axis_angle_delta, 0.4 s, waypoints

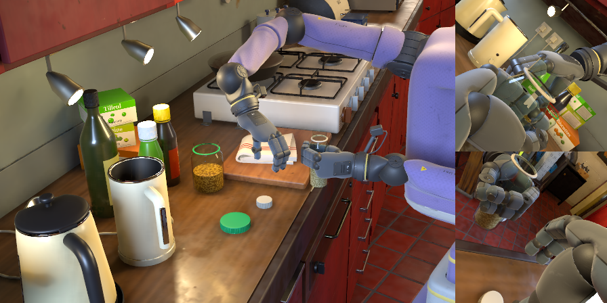R 482 -402 119, -1 1 -100, 26 97 1, 60, tips 17 2 105, 26 78 107, 7 78 107. L 414 -345 133, -26 -96 1, -96 26 0, 0, tips 17 -26 103, 26 -36 103, 7 -36 103. Camera 1391 261 666, -69 -59 -42, -63 77 -5

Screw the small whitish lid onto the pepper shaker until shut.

right position: 0.6 -1.0 -7.1; rotation: -0.02 -0.02 1.00 19.2; gripper: 6.0; thumb: 0.0 0.0 0.0; index: 0.0 0.1 -0.1; middle: 0.0 0.0 -0.1
left position: 0.0 0.0 0.0; rotation: 0.98 0.16 -0.14 0.5; thumb: 0.1 -1.9 -0.6; index: 0.0 1.4 -1.0; middle: 0.0 0.6 -0.3
